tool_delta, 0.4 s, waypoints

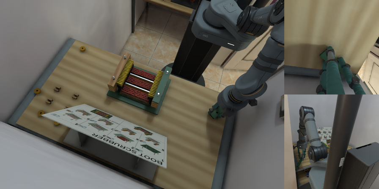R 404 813 285, 4 100 3, -59 0 81, 41. Base. Camera 838, 5 91 41, 100 -5 0

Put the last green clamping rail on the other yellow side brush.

R547537375500500496490 B500500500
